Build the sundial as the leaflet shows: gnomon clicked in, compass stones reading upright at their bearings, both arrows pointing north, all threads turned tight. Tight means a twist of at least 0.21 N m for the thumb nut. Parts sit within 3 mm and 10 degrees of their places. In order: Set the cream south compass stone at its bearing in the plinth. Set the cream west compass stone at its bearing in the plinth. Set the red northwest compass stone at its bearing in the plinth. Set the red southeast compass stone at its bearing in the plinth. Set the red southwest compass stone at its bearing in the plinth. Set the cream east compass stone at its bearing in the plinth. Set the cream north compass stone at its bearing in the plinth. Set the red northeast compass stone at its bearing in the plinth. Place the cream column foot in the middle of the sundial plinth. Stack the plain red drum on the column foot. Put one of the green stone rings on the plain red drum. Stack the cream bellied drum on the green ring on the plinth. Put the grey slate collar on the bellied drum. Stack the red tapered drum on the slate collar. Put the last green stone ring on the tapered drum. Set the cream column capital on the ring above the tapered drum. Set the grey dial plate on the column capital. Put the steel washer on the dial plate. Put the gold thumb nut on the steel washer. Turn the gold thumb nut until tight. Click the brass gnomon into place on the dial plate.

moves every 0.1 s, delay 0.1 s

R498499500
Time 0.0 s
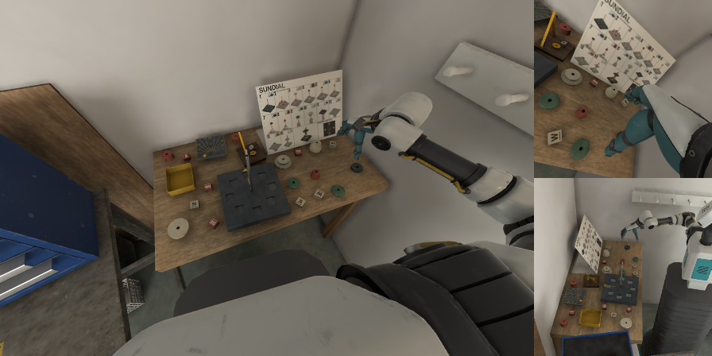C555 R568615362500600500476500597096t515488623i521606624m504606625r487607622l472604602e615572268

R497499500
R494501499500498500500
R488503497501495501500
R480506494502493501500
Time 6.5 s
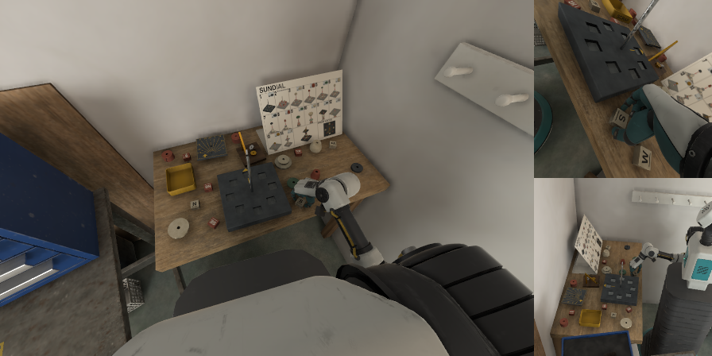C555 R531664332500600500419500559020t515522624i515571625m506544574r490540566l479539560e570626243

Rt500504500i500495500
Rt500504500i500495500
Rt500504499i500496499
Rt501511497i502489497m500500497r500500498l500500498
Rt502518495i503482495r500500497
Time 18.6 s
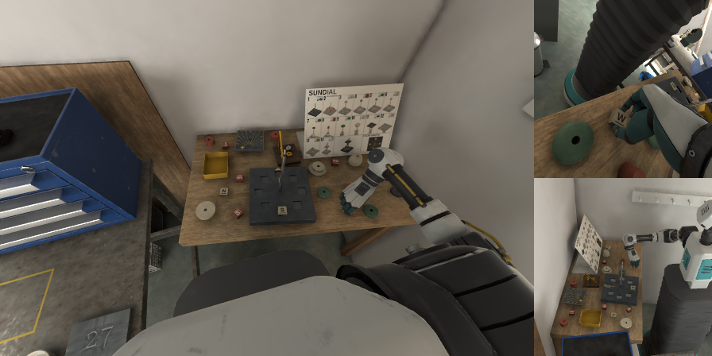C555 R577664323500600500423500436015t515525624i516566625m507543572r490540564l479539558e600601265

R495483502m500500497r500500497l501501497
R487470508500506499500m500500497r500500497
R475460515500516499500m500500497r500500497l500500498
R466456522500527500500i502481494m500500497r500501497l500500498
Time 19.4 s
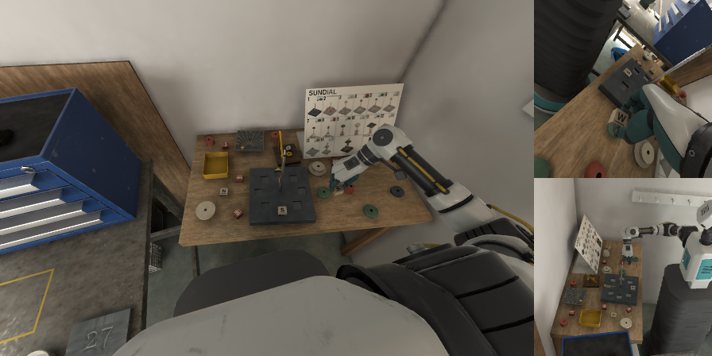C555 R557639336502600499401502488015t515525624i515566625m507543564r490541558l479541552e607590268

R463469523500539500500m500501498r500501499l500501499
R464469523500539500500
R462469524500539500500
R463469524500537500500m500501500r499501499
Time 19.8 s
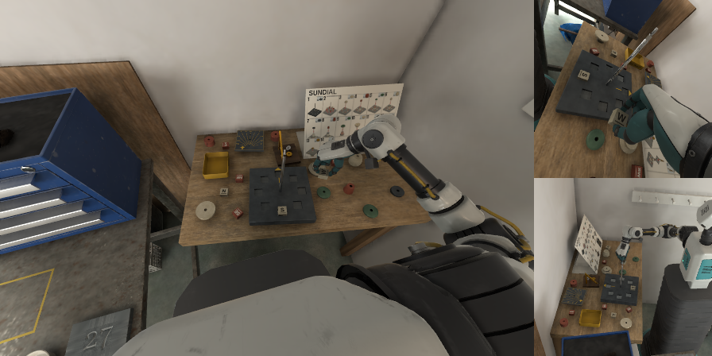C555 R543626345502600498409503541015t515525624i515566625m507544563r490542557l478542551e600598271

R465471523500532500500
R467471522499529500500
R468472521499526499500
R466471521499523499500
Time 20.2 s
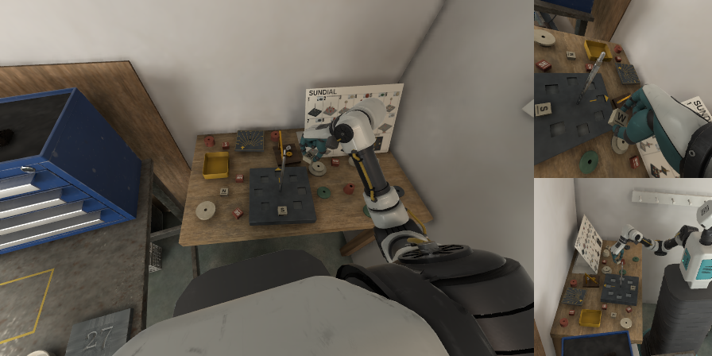C555 R531615354500600497433502574015t515525624i515566625m507545563r490543556l478542551e568617282

R470475517499516499500
R477481511
R488489505500502499500
hold
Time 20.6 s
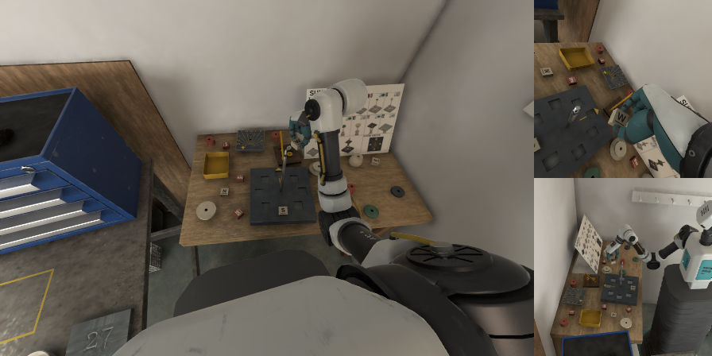C555 R522608359499600496445503583015t515525624i515566625m507545563r490543556l478542551e546618290

hold
hold
hold
hold
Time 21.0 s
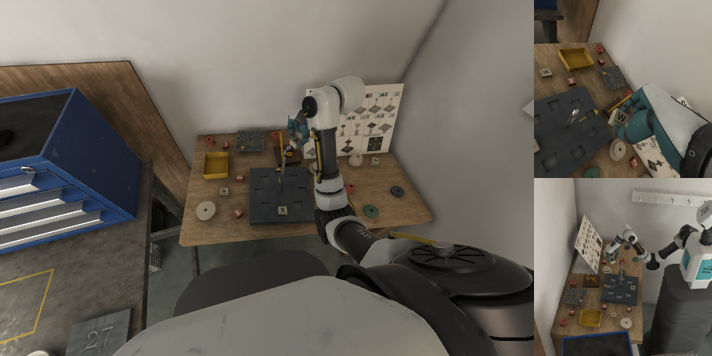C555 R522608360500600496445503583015t515525624i515566625m507545563r490543556l478542551e542617291

hold
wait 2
B500500502
B500500509
B500500521
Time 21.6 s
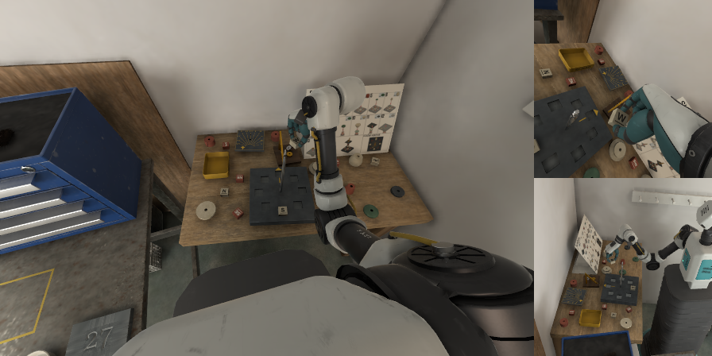C555 R522608360500600496445503583015t515525624i515566625m507545563r490543556l478542551e542617291

B500500536
B499500549
B499500560
B499500568
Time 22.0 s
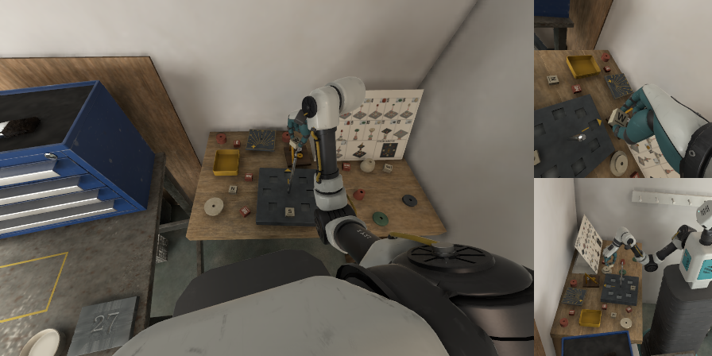C555 R522608360500600496445503583015t515525624i515566625m507545563r490543556l478542551e542617291

B499499575
B499499578
B499500578
B499500577
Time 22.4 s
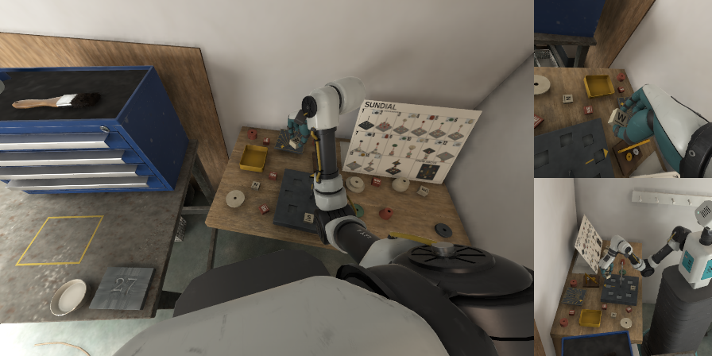C555 R522608360500600496445503583015t515525624i515566625m507545563r490543556l478542551e542617291

B499500572
B500500564
B500500554
B500499543
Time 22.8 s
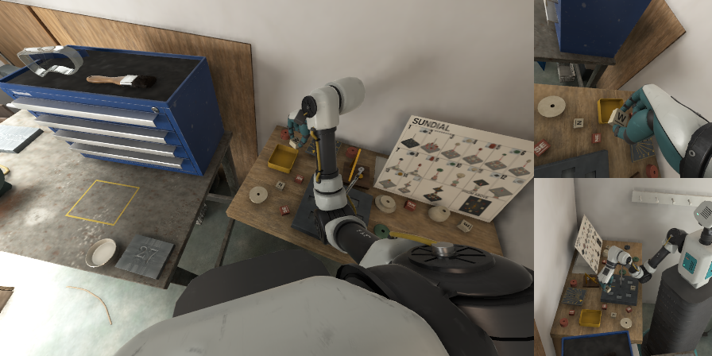C555 R522608360500600496445503583015t515525624i515566625m507545563r490543556l478542551e541617292

B499500529
B500500516
hold
hold
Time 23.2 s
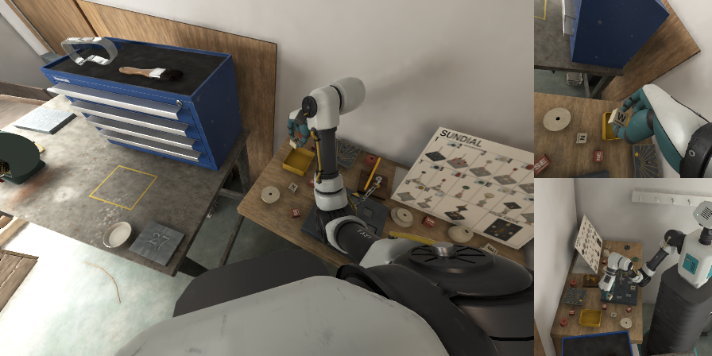C555 R522608360500600496445503583015t515525624i515566625m507545563r490543556l478542551e542617291

hold
hold
R504505493500501500500
R511513485500503500500
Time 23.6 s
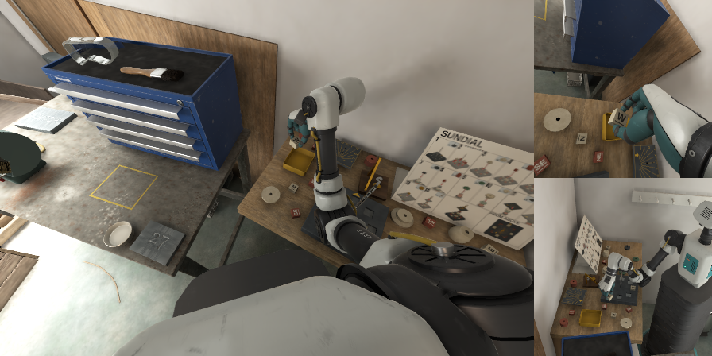C555 R522608360500600496445503583015t515525624i515566625m507545563r490543556l478542551e543618290

R520525475499512500500
R527532468498522501500
R530537465497531501500
R530536465497535501500
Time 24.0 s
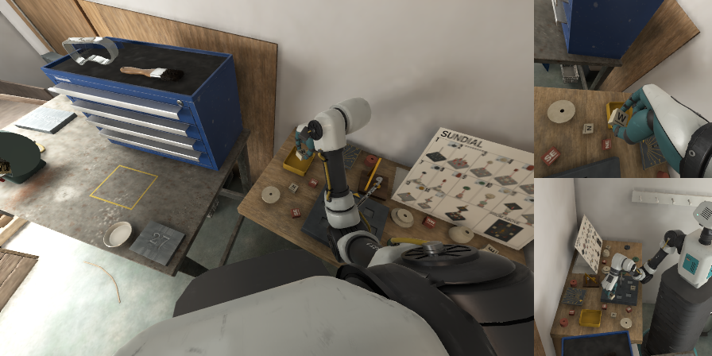C555 R529617351498600495459504591015t515525624i515566625m507545563r490543556l478542551e552623278

R528535467498538502500
R527534468498538502500
R528535468498538502500
R529538467498537502500
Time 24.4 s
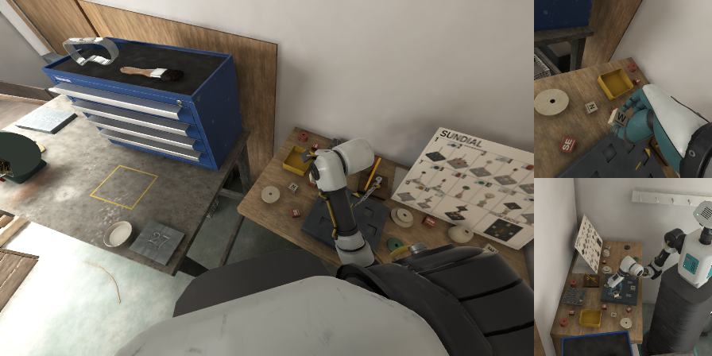C555 R541631339492599494507507599015t515525624i515566625m507545563r490543556l478542551e557629255

R526538471498531502500
R521537476499524501500
R513530485499514500500
R505522492500506500500
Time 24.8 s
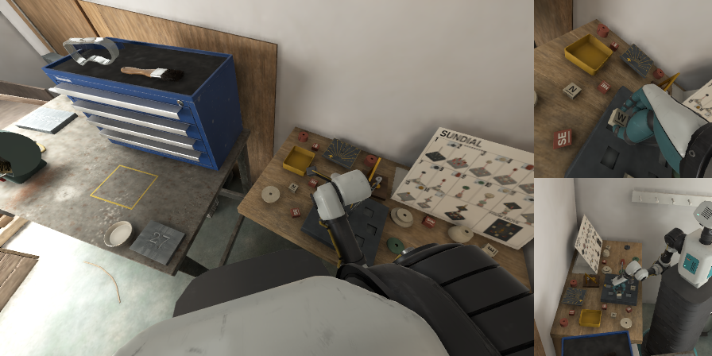C555 R551647327487599496549510587015t515525624i515566625m507545563r490543556l478542551e561629236

R500511498500502500500
R499504500
hold
hold
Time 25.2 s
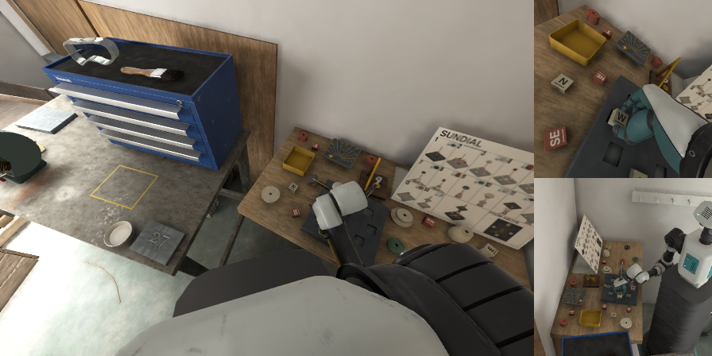C555 R553653325486599497554510584015t515525624i515566625m507545563r490543556l478542551e561628231

hold
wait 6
R499499502
hold
hold
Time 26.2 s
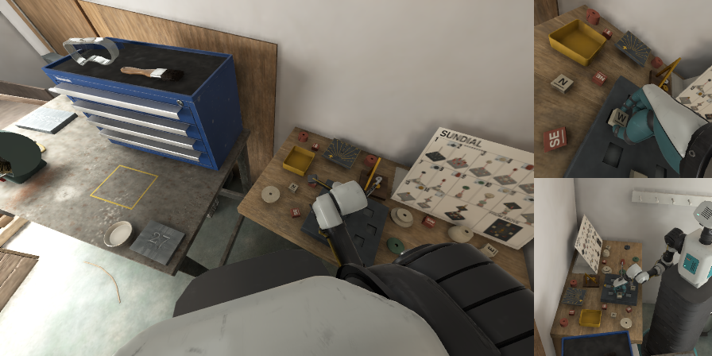C555 R553653326486599497554510584015t515525624i515566625m507545563r490543556l478542551e562628231

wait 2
R498500502
R497502503499500500500
R497503503
R498502501
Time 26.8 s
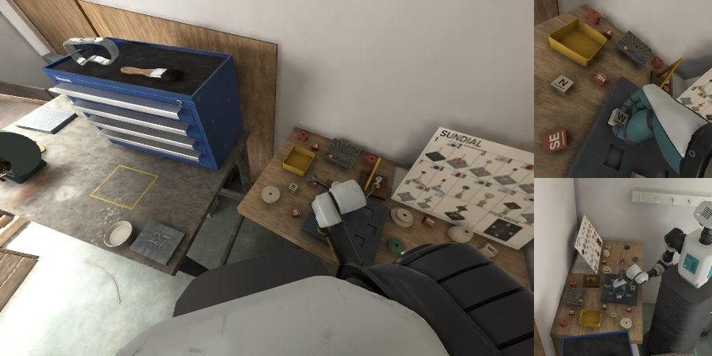C555 R553654326486599496554511584015t515525624i515566625m507545563r490543556l478542551e560628232

R501501501
R502500501500500499500
R500500500501500494500
R497500500502500490500
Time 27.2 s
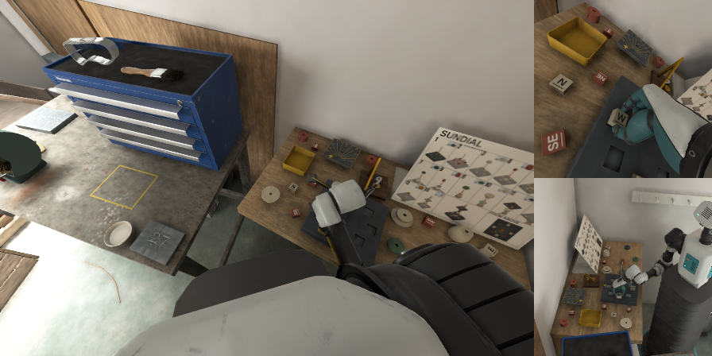C555 R554655327487599496554510584016t516525624i515566625m507545563r490543556l478542551e561628232

R495501500502500489500
R495501501502500492500
R497503500501500495500
R498504500
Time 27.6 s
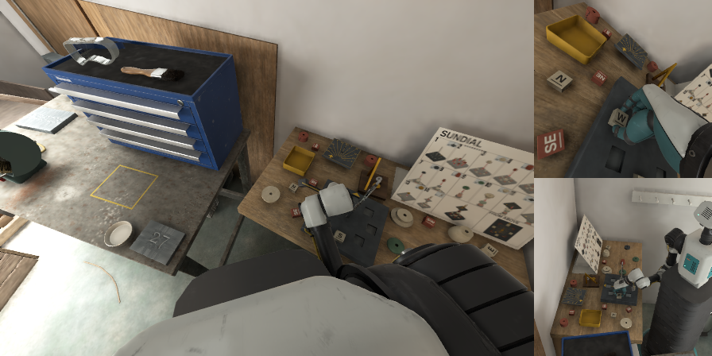C555 R553656326500600499554501584016t516525624i515566625m507545563r490543556l478542551e548630230

hold
hold
hold
R499500500t501510498i501491498
R499501500t500499500i500499500
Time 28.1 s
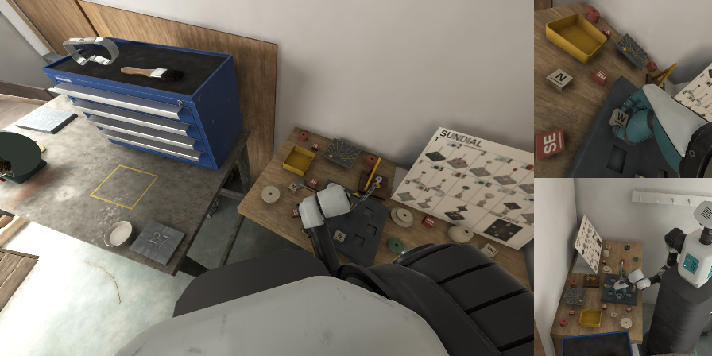C555 R553656326501600499554500584016t516525624i515566625m507545563r490543556l478542551e547630230

Rt500498500i500502500
R499498501t500497500i500505500
R499491506t500495500i500509500m500499503r500499502l500499501
R500483515t500495500i500510500m500499507r501497503l500500503
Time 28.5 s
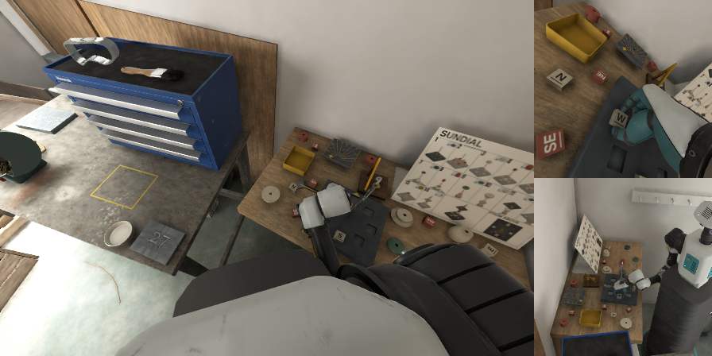C555 R553656326501600499554501584021t516521624i515569625m507545563r490543556l478542551e547630230

R501480533500499500500i500505500m500498507r500498506l500499504
R502484550t499500500m500499507r500499504
R503491564500498500500t500501500r500500503l501498505
R503496570500497500500m499500503r500500502l501498503
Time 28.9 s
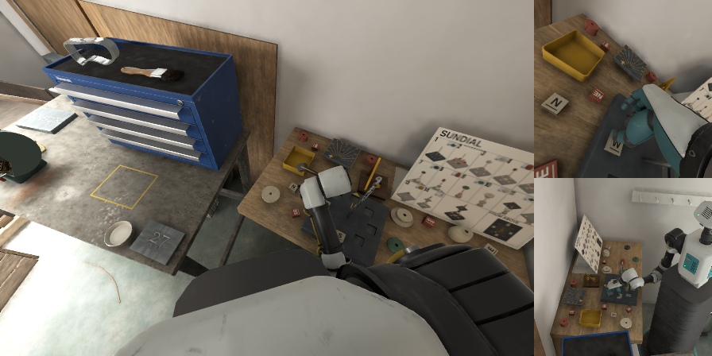C555 R554650341500600499553501584027t515517624i515576625m507543572r490540562l478541555e549631244

R503499571501497500500r500500502l501499503
R503499571501497500500r500500502
R503500570501497500500r500500502
R503500570501497500500r500500502l500500501
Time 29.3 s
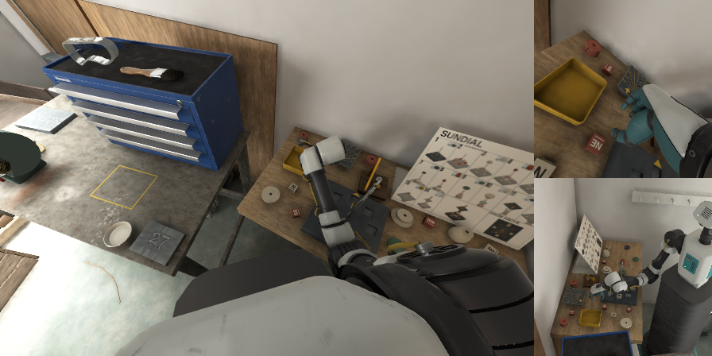C555 R555650373500600499549501587026t515518624i515576625m506543574r490540565l479539559e549625275

R503501567501497500500
R503501563502497500500
R502504555
R502508546502498500500
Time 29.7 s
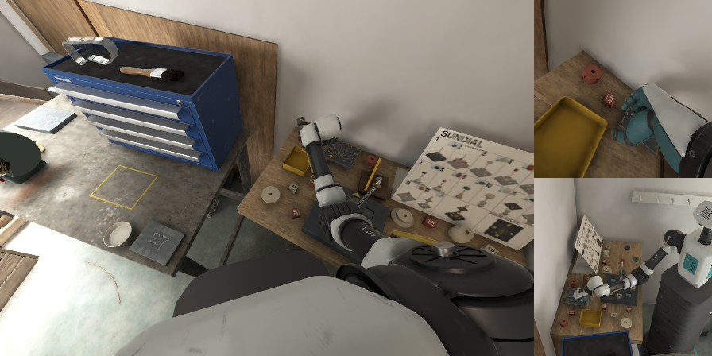C555 R557651396500600499546501589026t515518624i515576625m506543574r490540566l479539560e546616292

R500511533
R500513520
R498512509
hold
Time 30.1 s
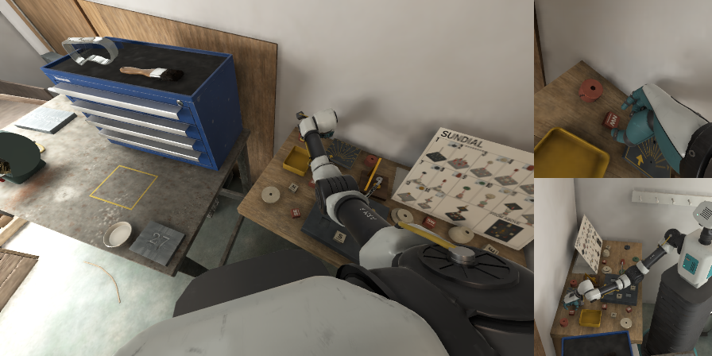C555 R558656408500600499545501589026t515518624i515576625m506543574r490540566l479539560e542605305

hold
hold
hold
hold
hold
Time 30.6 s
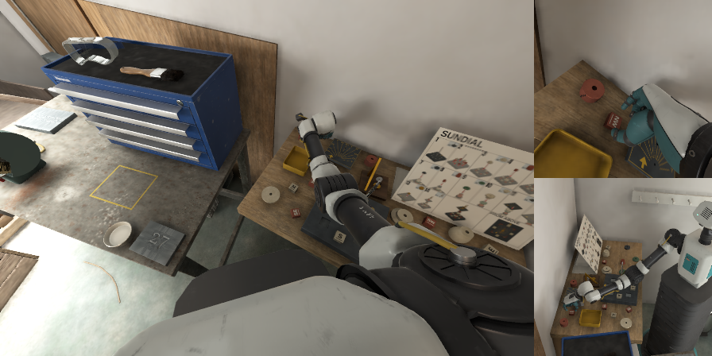C555 R558657409500600500545500589026t515518624i515576625m506543574r490540566l479539560e541604306

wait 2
R500498498
R500497497
hold
R500497498
hold
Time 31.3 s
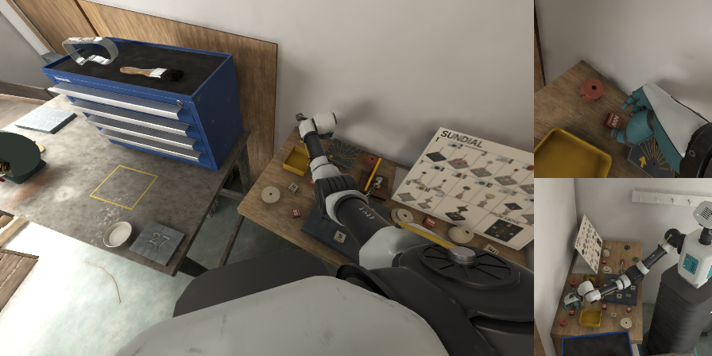C555 R558657408500600500545500589026t515518624i515576625m506543574r490540566l479539560e541604306

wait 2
R499506498
R499513497
R499516497
R499513498
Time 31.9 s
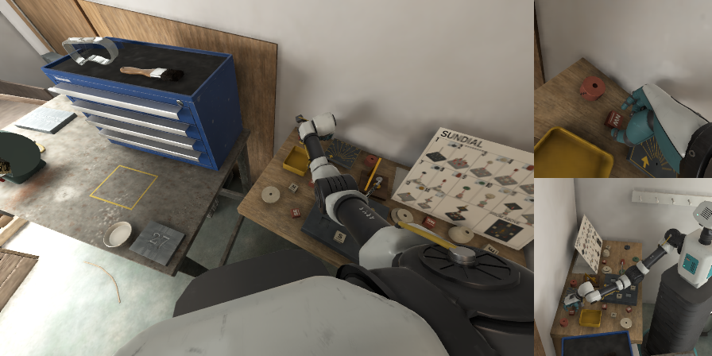C555 R558660408500600500545500589026t515518624i515576625m506543574r490540566l479539560e541604306

R499507498500500500500
hold
hold
Rt500505500i500496500
hold
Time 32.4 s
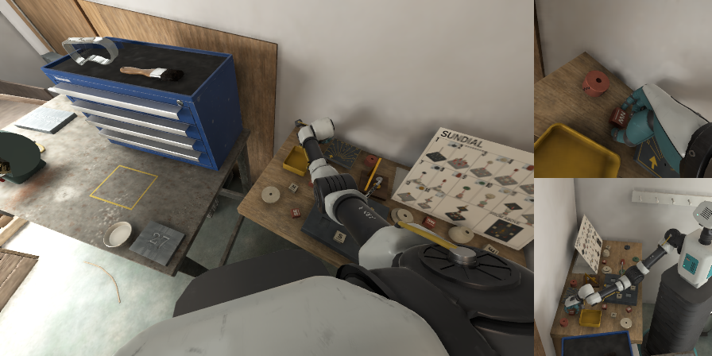C555 R558664408500600500545500589026t515518624i515576625m506543574r490540566l479539560e541604306

Ri500496500
Rt500504500i500496500m500501501
Rt500504500i500496500
Ri500496500
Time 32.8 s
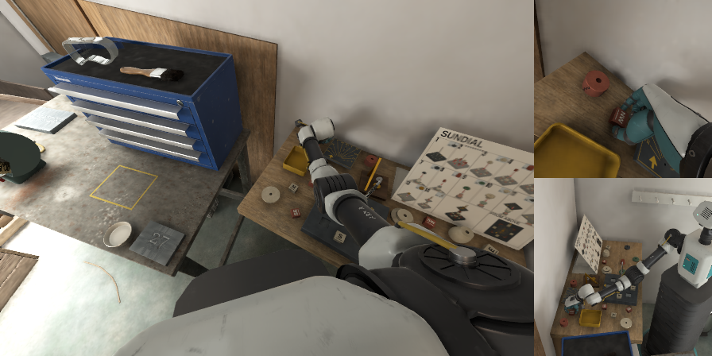C555 R558664408500600500545500589019t515523624i515572625m506543574r490540566l479539560e541604306

Rt500504500i500496500
Rt500503499i500496499
Rt500511497i501489497m500500497r500501498l500500498
Rt501518495i502482495r500500497l501500497
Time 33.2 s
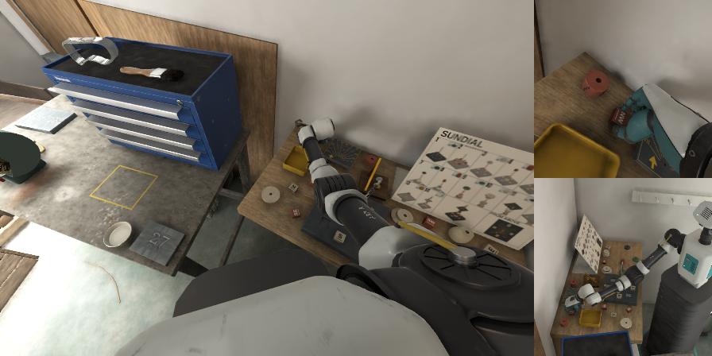C555 R558664408500600500545500589016t515525624i515569625m506544574r490540566l479539560e541604306

R499496499t501519495i502482495m500500497r500500497
R499488498500501500500t502519495i503481495m500500497r500500497l501501497
R499478495500503500500m500500497r500500497
R499470485500509500500m500500497r500500497l500500498
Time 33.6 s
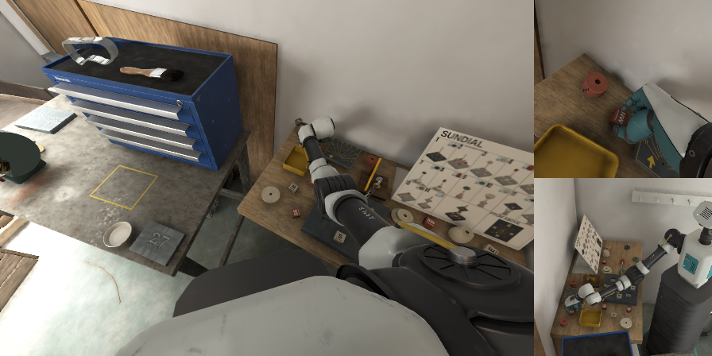C555 R558662407500600500546500589014t515527624i516568625m506544570r490540562l479540556e541604306

R499466473500516500500t502519494m500500497r500500497l500500498
R498470458500525500500
R498476449500531500500m500500497r500501497l500501498
R497482446499533500500
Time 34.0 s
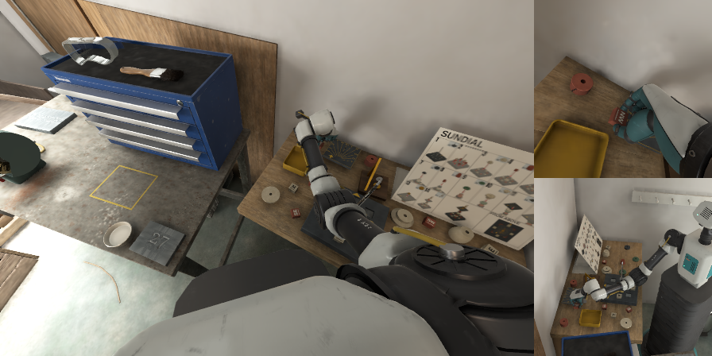C555 R558650396500600501567500574014t515527624i516568625m506544567r490540559l479540554e541611298

R497485449499532500500m500500497l500501498
R498496456499528500500
R498509465499523500500m500501498r499501499l500501499
R499524476499520500500
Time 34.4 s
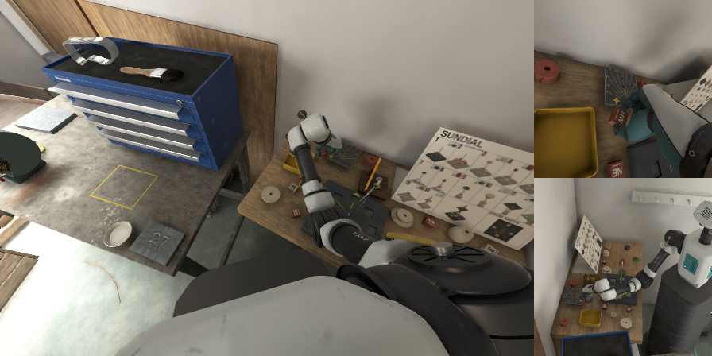C555 R557647377499600501591500542014t515527624i516568625m506544563r490541557l478541551e538619289

R499533485499517500500
R499531492499512500500t503519495r500502499
R498522496500506500500
R499510499
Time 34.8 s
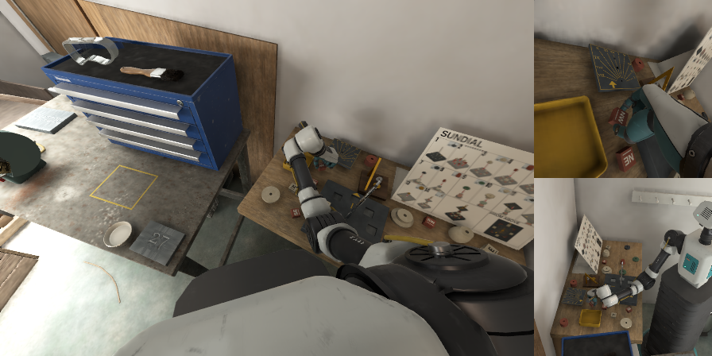C555 R557659372499600500598501522015t516527624i516568625m506545562r490543556l478542551e536620286

hold
hold
hold
hold
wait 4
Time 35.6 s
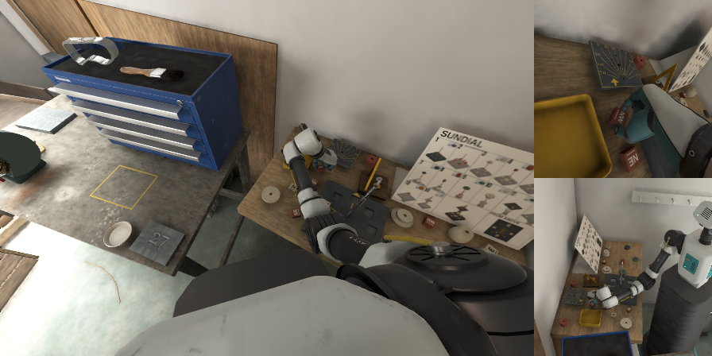C555 R557661372499600500598500521014t516527624i516568625m506545562r490543556l478542551e536620286

R499502498
R499505497
R499507497500501500500
R500506498
hold
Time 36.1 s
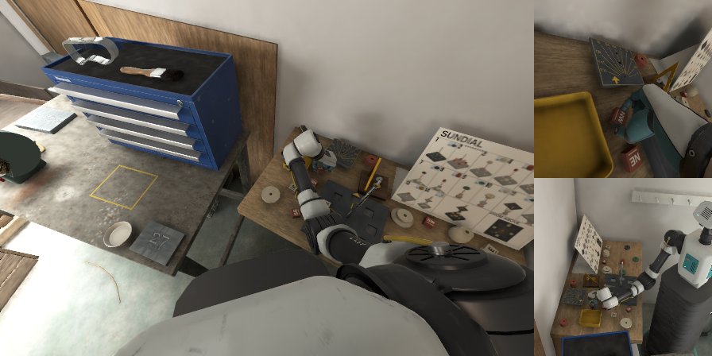C555 R557663372499600500598501521014t516527624i516568625m506545562r490543556l478542551e536621286

R499500499
hold
hold
hold
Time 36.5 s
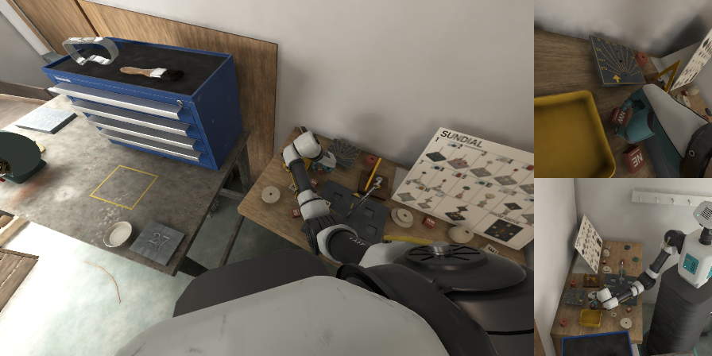C555 R557664372499600500598500521014t516527624i516568625m506545562r490543556l478542551e536621286

Rt502514496i501486496
R499499499t500505499i500495499
Rt500499500i500501500
R500497499500499500500t500497500i501503500
R500490499499497500500t500495500i501505500
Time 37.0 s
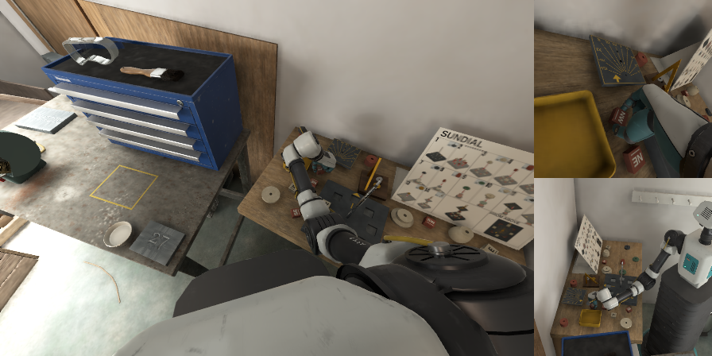C555 R557664372499600500598501521018t516525624i516570626m506545562r490543556l478542551e536621286

R500482499499493499500t500492500i500507500m500499505r500498504l501498502
R499475499498484499500t499494500i499504500m500499506l501497503
R499473499496475498500m500500506r500498507l501498506
R499473500495468497500t499499500m500500506r500500504
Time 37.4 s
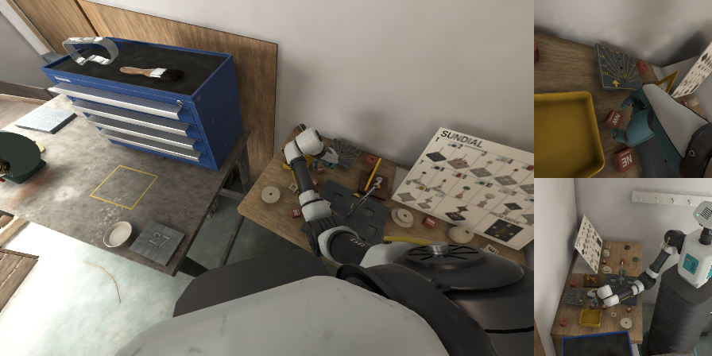C555 R557657372500600498593500536027t516518624i516576625m506544567r490541559l479539554e537621284

R498474500495466496500m500500505r500500502l500500503
R498476499495465496500m500499504r500500502l500500502
R498477499495465496500m500500502r500500502l500500502
R498480499496467495500i499500500r500500502
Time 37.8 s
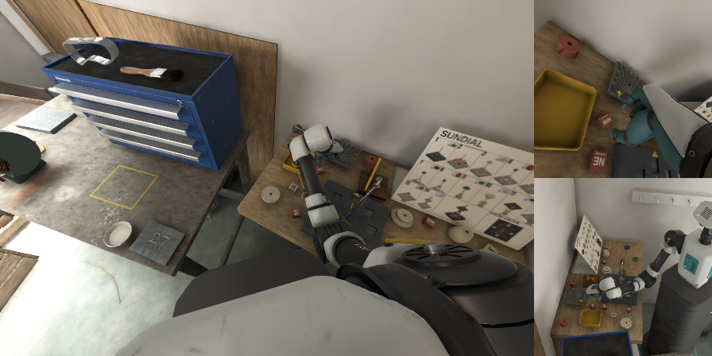C555 R557648372508599493567500574027t515518624i516576625m506543573r490541563l479539558e541623281

R498483500498470495500r500500502
R498493499498473496500
R498504499499474496500r500499501
R498515498499471495500
